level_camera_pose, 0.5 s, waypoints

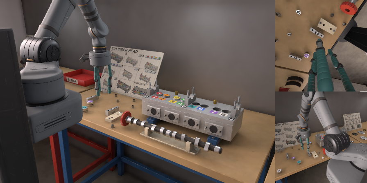R -178 414 1146, 1 100 0, 54 -1 -84, 55. Base. Camera 1359, 0 34 94, 100 0 0
R456603536501600500554499416055 B500500500

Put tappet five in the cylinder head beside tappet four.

R434618542500600500548500412055 B500501500
